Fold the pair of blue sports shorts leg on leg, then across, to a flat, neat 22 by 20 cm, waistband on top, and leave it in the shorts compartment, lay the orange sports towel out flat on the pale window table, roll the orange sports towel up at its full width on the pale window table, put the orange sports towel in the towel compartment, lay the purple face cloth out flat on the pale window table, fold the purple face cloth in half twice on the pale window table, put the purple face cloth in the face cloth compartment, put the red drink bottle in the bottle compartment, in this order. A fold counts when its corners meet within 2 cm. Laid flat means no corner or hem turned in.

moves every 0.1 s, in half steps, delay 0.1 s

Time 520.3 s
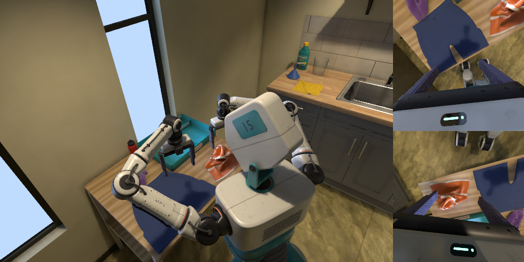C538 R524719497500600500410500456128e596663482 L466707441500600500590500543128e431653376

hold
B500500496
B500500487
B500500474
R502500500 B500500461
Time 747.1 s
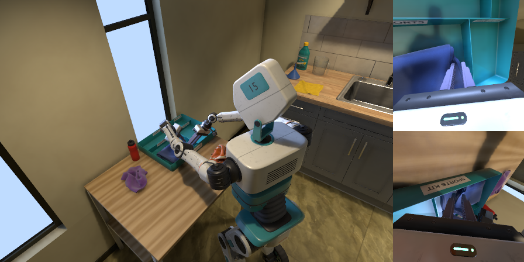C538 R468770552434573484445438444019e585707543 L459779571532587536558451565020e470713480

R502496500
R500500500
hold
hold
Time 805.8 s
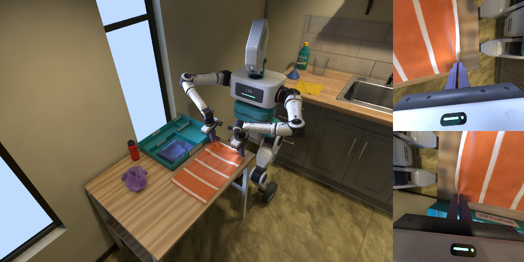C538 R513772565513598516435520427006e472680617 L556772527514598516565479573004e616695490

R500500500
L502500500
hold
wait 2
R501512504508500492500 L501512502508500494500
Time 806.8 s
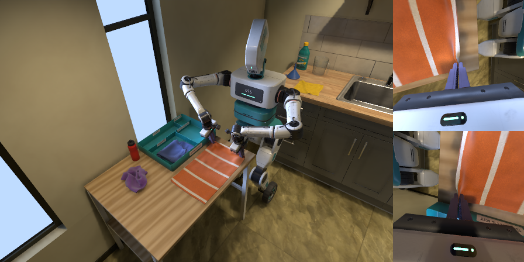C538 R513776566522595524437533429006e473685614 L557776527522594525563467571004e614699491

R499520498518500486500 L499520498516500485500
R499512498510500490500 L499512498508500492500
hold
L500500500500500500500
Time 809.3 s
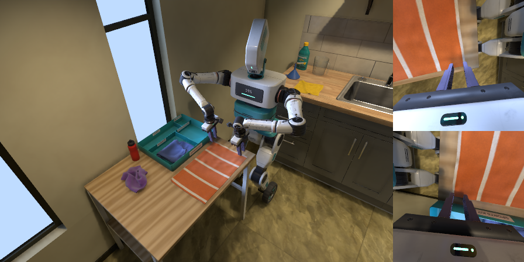C538 R513767564510599511434515426030e473676619 L555768527511599511566485574030e617692490

hold
R500500500
hold
hold
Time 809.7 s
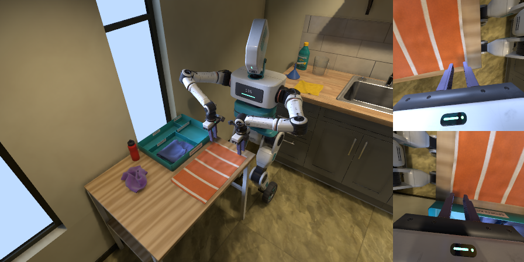C538 R513767563506600507434509426030e473674620 L555767526506600507566491574030e618691490

hold
R478494472490500508500
R457486447481500518500
R450482439479500522500
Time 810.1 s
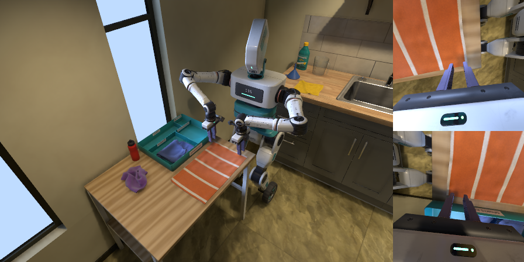C538 R509766559501600502433502426030e473674620 L555767526506600507566491574030e618691490

R450486439477498519500
R450490439477498519500e505488495
R448492439477500521500e509486490
R449492437477500521500
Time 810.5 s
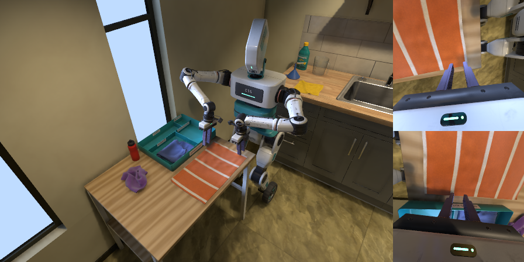C538 R498763546486598485435479427030e474671618 L555767526506600507566491574030e618691490

R448494439477500519500
R448498441478500517500
R448500439479500518497
R447502438481502518500
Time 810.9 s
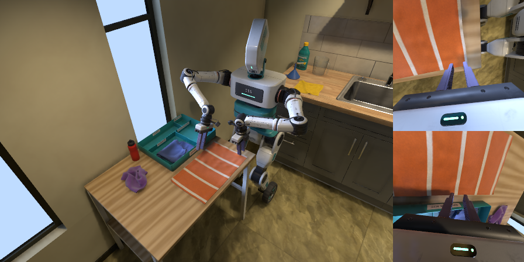C538 R487762532472591469440458432030e475672616 L555767526506600507566491574030e618691490

R447504438482502516496
R447508438482500514500e508516475
R445510438482502514500
R445512438482502516500
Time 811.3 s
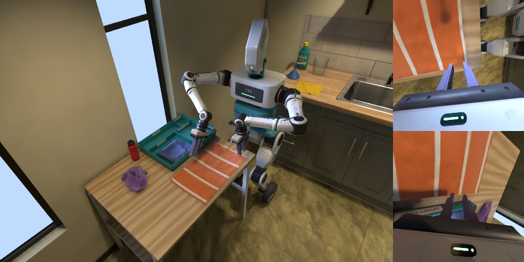C538 R474763518461582458445443439026e477675611 L555767526506600507566491574030e618691490

R443516437482502516496
R443518437482502516500
R443520437482500514500
R443524437482500514500
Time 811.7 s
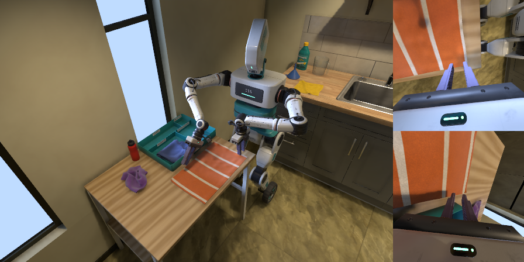C538 R462767504451571449452429448022e478683604 L555767526506600507566491574030e618691490

R446524442484502515500
R467514466490502510500e516526477
R490504490e505504495
hold
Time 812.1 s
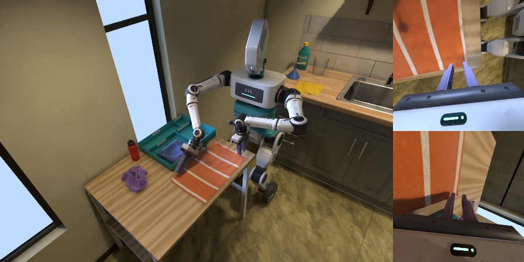C538 R453771494446562443458421455022e482692598 L555767526506600507566491574030e618691490

hold
hold
hold
R487514493498504501500
R475526486497510503500
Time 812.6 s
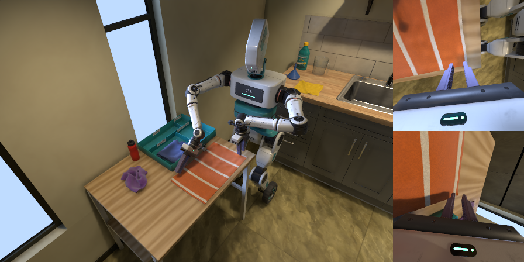C538 R453771494446561443458421455022e482692598 L555767526506600507566491574030e618691490

R471528483497512505500
R471522483495510505500
R467516482
R464512477500502502500
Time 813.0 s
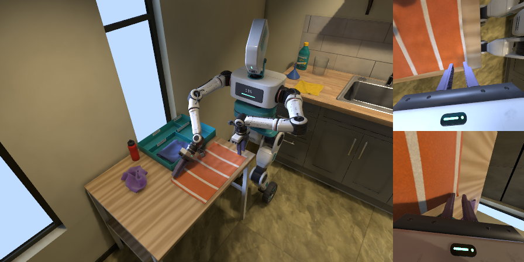C538 R447776491439558446457419461022e486700593 L555767526506600507566491574030e618691490

R464508471
R466502470
R476496478
R494488488
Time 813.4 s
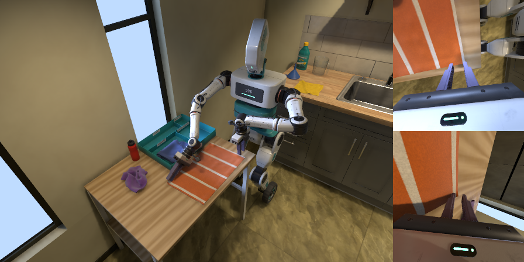C538 R439778485438558446457418461021e492706588 L555767526506600507566491574030e618691490

R510476500500498500500
R521468509500498498500
R525470514503496497500
R529478517503494497500
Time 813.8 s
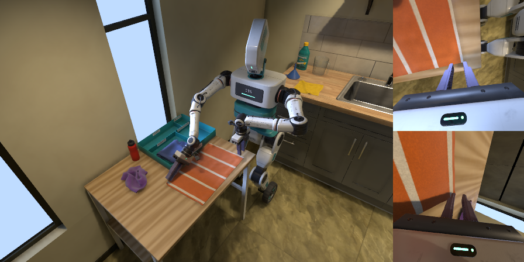C538 R440773485439558446457419461022e490703589 L555767526506600507566491574030e618691490

R530484521505494495500
R533488526505494495500
R536490529505492495500
R534494529505494495500e482470523
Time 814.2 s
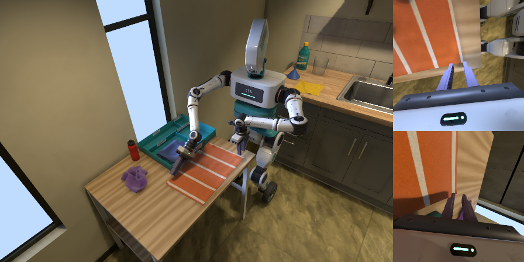C538 R447769489444562445456421456022e485695594 L555767526506600507566491574030e618691490

R523496518503496497500e491478514
hold
hold
hold
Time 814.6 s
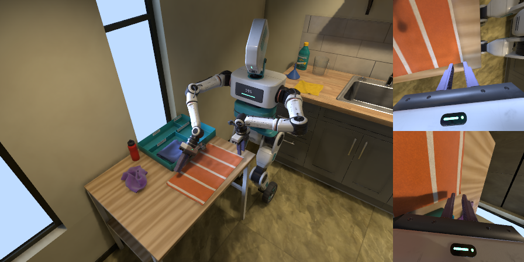C538 R452768493447564444456423453022e482691598 L555767526506600507566491574030e618691490

R525496526508500494500
R549490554513500487500 L498500501498498501500
R555486562516498485500 L497500503
R555490562516498485500 L497502505
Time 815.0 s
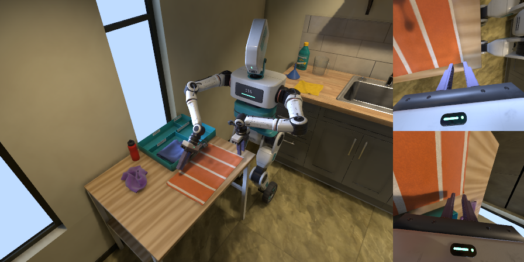C538 R457767499450569447453428450022e480687601 L554767526506600506566492575030e618690490

R555494562516498485500e489462528 L497502503498500501500
R557494564518498486500 L497502503
R557494564518498486500 L497502505500498502500
R555498562518498484503 L497502505500498502503
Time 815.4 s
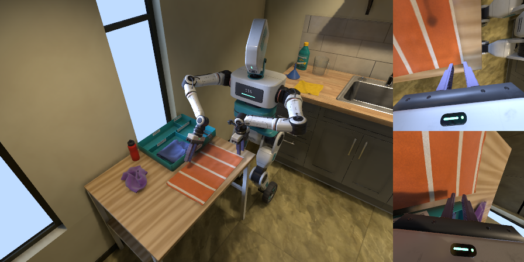C538 R470765513459580455447440441022e477679608 L554767527505600505566493575030e617690490

R555500562518498484500 L497502505497498503500
R557502564518498486509 L494502507497498503506
R556504566517498488500e495482519 L494504507498498501500
R557504564518498486510e498482516 L494504507498498501510
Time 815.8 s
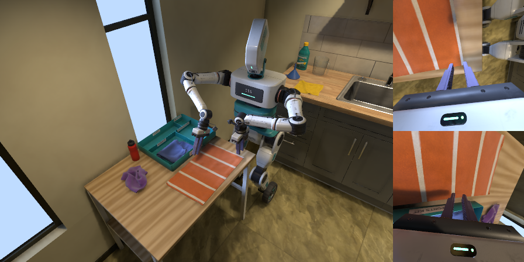C538 R482765527470589465442454433027e475675614 L553768528503600503564496576030e616691490

R557506564518498486500 L494504507498498501500
R557508564518496486506 L494506507498498501503
R555510564518496486500 L494508509498498501500
R553512562518498486503 L491508510498498501503
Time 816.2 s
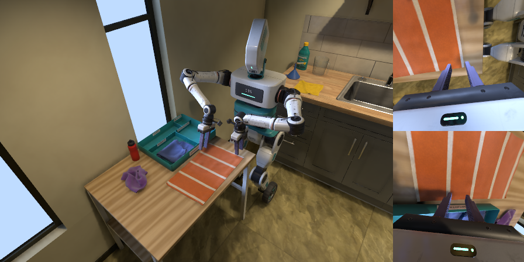C538 R495766541480595476439469427043e474672618 L552769530502600502563498577043e614691491

R554516560518498486500 L491510510497498503500
R553522555518496486500e498506500 L491514510497498505500
R550536551518496486500e500514490 L489524512495496505500
R545546545517496488500e499522485 L487530513493496504500
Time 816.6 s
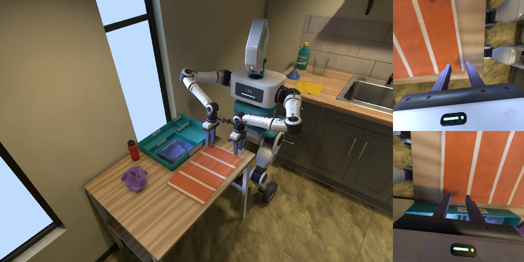C538 R507769554490599488439485423046e473673619 L550771532499600499562501578046e612692491

R526532529510498492500 L491522510495498503500
hold
R502500500500500498500
hold
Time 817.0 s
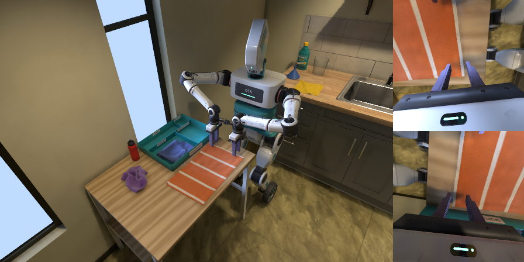C538 R513776561496600496439495421046e473677617 L548776534497600496560505579046e608694492

hold
R498510500 L500510498
R498522500 L500520498
R500526498 L500526500
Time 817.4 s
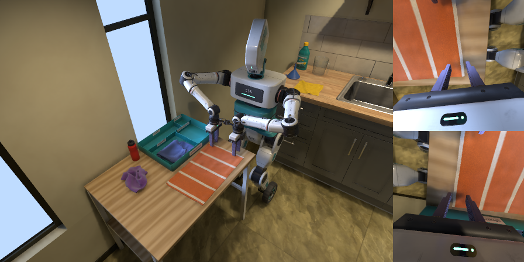C538 R513776561497600496439495421046e473677617 L548776534497600496560505579046e609694492

R500524498500498500500 L500524500
R498514500 L500514500e496498501
Re498504501 Le498494500
hold
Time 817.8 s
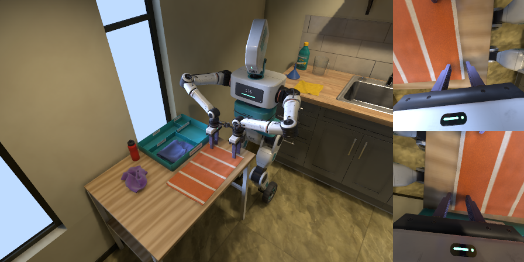C538 R513781560497600496440495420046e473680616 L548781534497600496560505580046e608696492

hold
L500502498
R500502500 L500504498
R500504500 L500506500
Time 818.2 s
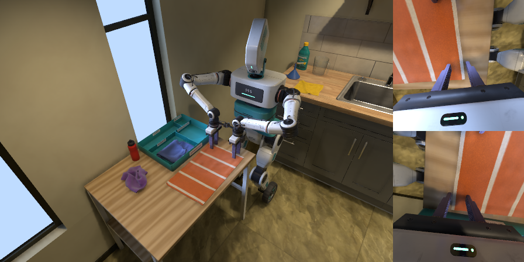C538 R513781561497600496440495420046e473680616 L548781534497600496560505579046e608696492

L500506500
R500502500 L500506500
R500502500 L500506500
R500504500 L500506500
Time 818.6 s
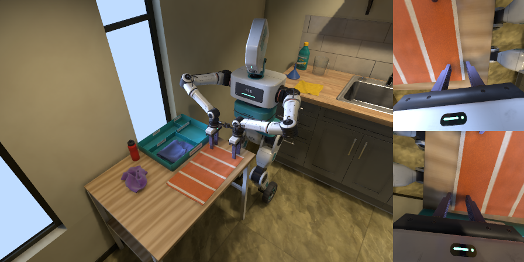C538 R513782561497600496440495420046e473681616 L548782534497600496560505579046e608697492

hold
R500502500500500500496 L500506500500500500495
R500504500
hold
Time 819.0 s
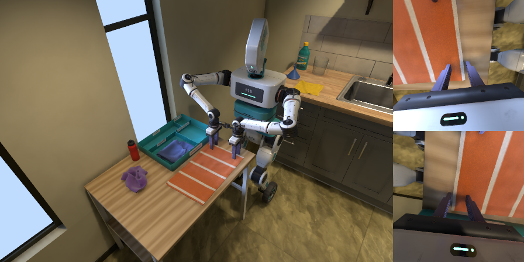C538 R513782560497600496440495420046e473681615 L548783534497600495560506579046e608697493

R500502500500500500497 L500504500
R500504500500500500490
L500506500
R501504502502500500509
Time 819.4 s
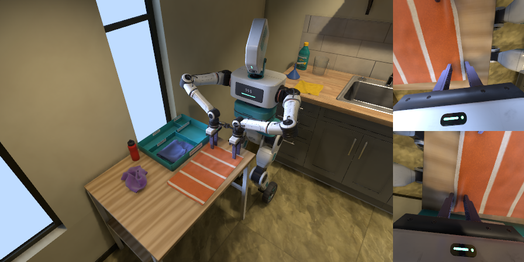C538 R513783560497600495440494420032e473681615 L548783534496600495560506579041e608697493

hold
hold
hold
hold
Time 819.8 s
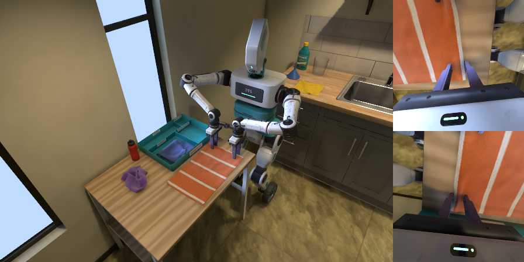C538 R513783560496600496440494420041e473681615 L548783534497600495560506579041e608697493

hold
R498504500500500498496 L500504500502500500496
R499504498 L498506500
R497504497500502500490 L499506498500500498490
R497506497 L497506495
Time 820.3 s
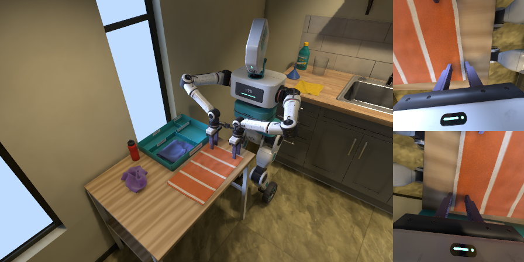C538 R513783560497600495440494420037e473681615 L548783534496600496560506580041e608697492

R497506497502500499497 L499506498502500499496
R495506495 L497506495
R495506497502500500495 L497506495500500500496
R495506495500500500500 L497508495500500500500
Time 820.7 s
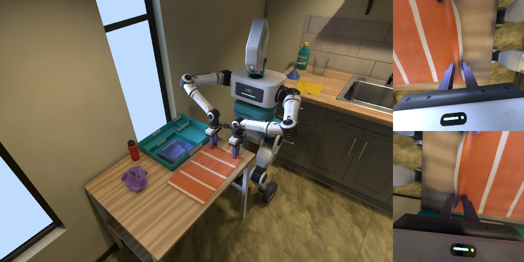C538 R512783559497600496440495420027e473681615 L547783533497600496560505580027e608697493

R497504497500500500496 L499506496500500498495
R495506495 L497506495
R495506497502500499495 L497508495502500500496
R495506495 L497508493
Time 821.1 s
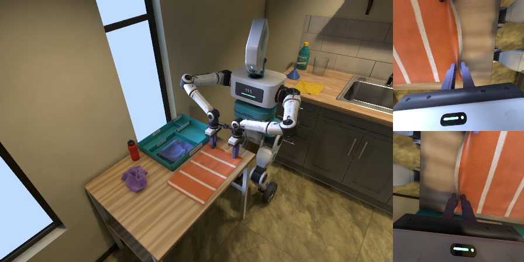C538 R511783558496600495440494420018e473681615 L546783532497600495560506580017e608697493

R495506497500500500493 L497506495500500498493
R495506495500500500493 L497508495500500498493
R495506497 L497508495
R495506495
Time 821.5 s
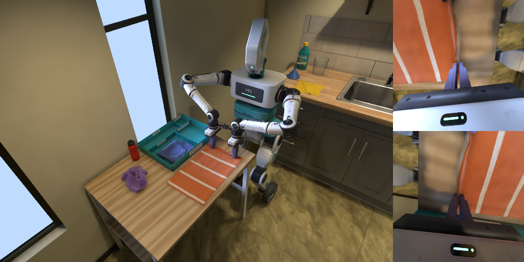C538 R511782558497600496440495420007e473682615 L546783531497600496560505580007e608697493

R493506494 L497508493
L497508495
hold
hold
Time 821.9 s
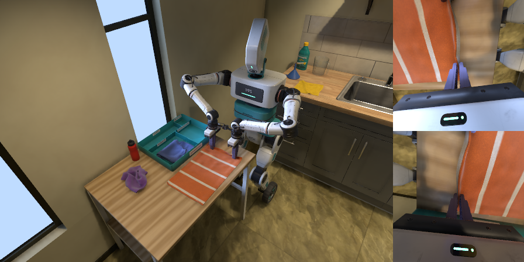C538 R510782557497600496440495420007e473682614 L545783530497600496560505580007e608697493

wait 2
R510500510500504500500 L511500505500502500500
R524494522500508500500 L522494513500504500500
R531490528 L527492518500506498490
R533490528502506499500 L530492521501506496500
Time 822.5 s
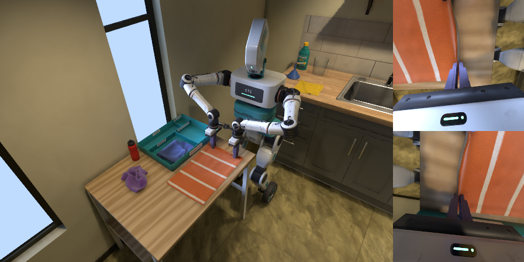C538 R513782559497600496438495422006e473681615 L547782532496600496561506579006e609697492

R536494529 L533494524503504497500
R540496530503504497490 L535496525503504497500
R540496530505504497500 L535496525503504497500
R534498529505504497500 L532496522503504497500
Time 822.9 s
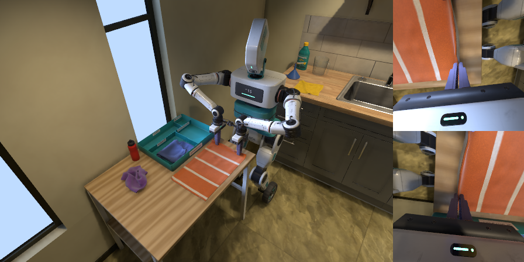C538 R521780565498600497435496424005e473680615 L554780537498600497564503576005e612696491

R524496520505504495500 L521496515505504495500
R512490509508504494500 L510492509508504494500
R499478496513502489500 L499478496513502489500
R489466487518500486500 L489466485516500485500
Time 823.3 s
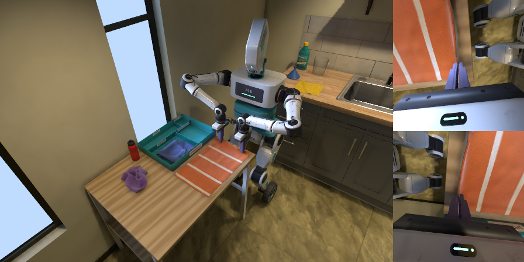C538 R526779570501600501433502426004e474680614 L559779540501600501567498575005e613696491

R484466482518500484500 L484466482518498484500
R480470479518500484500 L482470479518500484500
R477476474518500486500 L477476474518500484500
R476484472518500486500 L474484471516500483500
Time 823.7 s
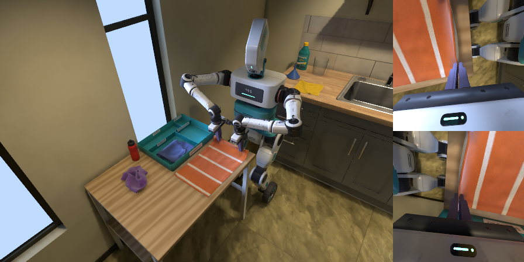C538 R523771566513598514434519427004e473680614 L556772537513598514565481573004e613695491

R474490469518500484500 L474490471516500483500
R472494469518500484500e516518465 L472494469518500486500e466506515
R472500469518498486500 L472500469518500486500
R472508469515498487500 L475506467516500485500
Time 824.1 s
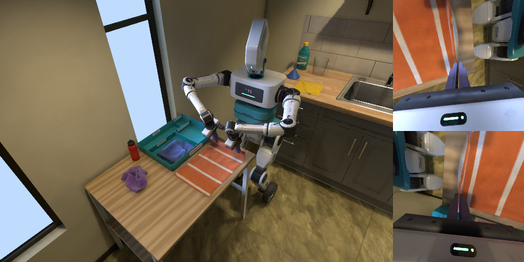C538 R517769559525593528438538431004e476684608 L550769530525593528562463569004e606696493

R474514469515500487500 L474514469514500485500
R474518471518500486500 L474520471516500485500
R474522471518500486500 L476522472516500485500
R477522474515500487500 L478524472513500487500
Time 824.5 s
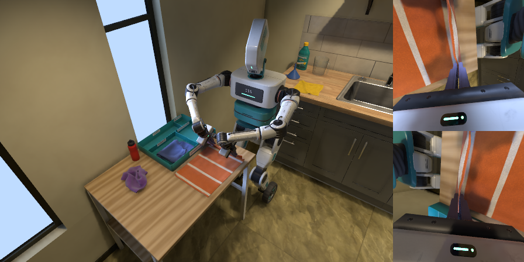C538 R511771553535585540444553437004e482693598 L544771524536585540556447563004e594701499

R482520481510500492500 L482522479510500490500
R487518487508500494500 L489518485506500491500
R486518489507500496500 L489518485504500493500
R490516490507500496500 L491516488506500493500
